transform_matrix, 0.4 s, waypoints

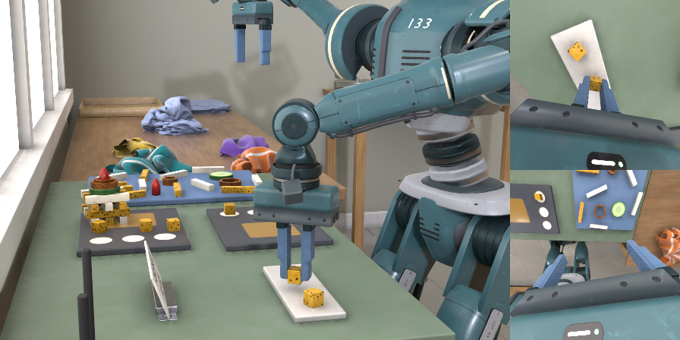R 285 -304 304, 0 0 -100, 0 -100 0, 110. L 517 298 40, 0 0 -100, 69 -73 -1, 19. Base. Camera 999 1126 382, -44 -87 -20, -89 45 0
right matrix: 1.000 -0.001 0.000 0.285 -0.001 -1.000 0.000 -0.304 0.000 0.000 -1.000 0.304; gripper: 0.110
left matrix: 0.726 0.688 -0.005 0.517 0.688 -0.726 0.004 0.298 -0.001 -0.006 -1.000 0.040; gripper: 0.019
base: 0.000 0.000 0.000

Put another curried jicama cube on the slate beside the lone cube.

left matrix: 0.654 0.757 -0.004 0.496 0.757 -0.654 0.003 0.235 0.000 -0.005 -1.000 0.075; gripper: 0.017
